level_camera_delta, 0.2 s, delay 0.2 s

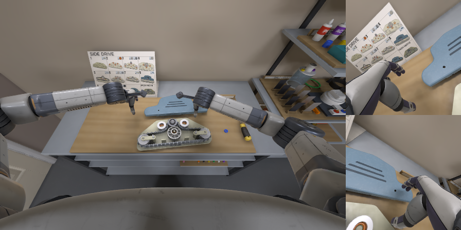R 135 565 449, 1 100 -1, 24 1 97, 80, tips 15 -1 124, 23 94 125, 6 94 125, -10 41 66, -21 39 60. L -211 535 447, 0 100 0, 8 0 -100, 80, tips 15 1 124, 23 -94 126, 7 -94 125, -10 -40 66, -22 -39 60. Base. Head 0 54. Camera 676, 0 81 58, 100 0 0

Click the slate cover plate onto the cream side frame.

R541504540500469501501t500499500i500500500m500500500r500500500l500500499 L570516525500499500499t500500500i500500500m500500501r500500500l500500500 B500500500 E499500
